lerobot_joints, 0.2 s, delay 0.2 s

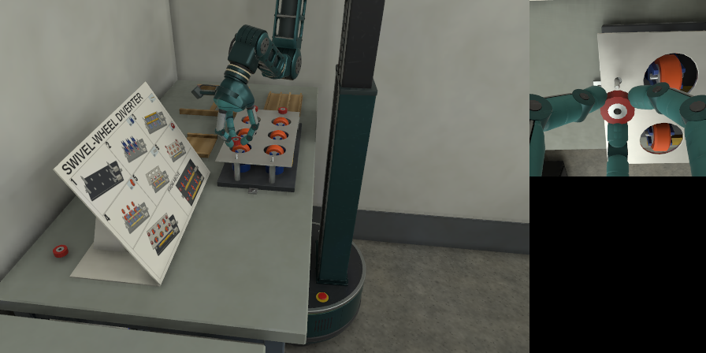R joints -73 6 119 -10 -86 -166, 206 353 139, 0 0 -100, -55 -84 0, 22, tips 0 -19 152, 17 10 151, -17 10 152. Torso joints 811. Base. Camera 43 1271 632, 8 -83 -55, -100 -10 1
{"j1.pos": -73.3, "j2.pos": 6.1, "j3.pos": 118.7, "j4.pos": -10.5, "j5.pos": -86.2, "j6.pos": -166.3, "grip.pos": 15, "thumb_x.pos": 0.0, "thumb_y.pos": -19.4, "thumb_z.pos": 151.5, "index_x.pos": 16.5, "index_y.pos": 9.5, "index_z.pos": 151.4, "middle_x.pos": -17.2, "middle_y.pos": 9.9, "middle_z.pos": 151.6, "t1.pos": 810.5, "forward.pos": 0.0, "left.pos": 0.0, "turn_left.pos": 0.0}

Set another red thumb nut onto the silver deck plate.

{"j1.pos": -73.6, "j2.pos": 4.7, "j3.pos": 115.6, "j4.pos": -10.7, "j5.pos": -81.9, "j6.pos": -165.3, "grip.pos": 5, "thumb_x.pos": -1.0, "thumb_y.pos": -10.2, "thumb_z.pos": 147.4, "index_x.pos": 6.2, "index_y.pos": 4.4, "index_z.pos": 146.0, "middle_x.pos": -4.1, "middle_y.pos": -0.1, "middle_z.pos": 144.6, "t1.pos": 810.5, "forward.pos": 0.0, "left.pos": 0.0, "turn_left.pos": 0.0}
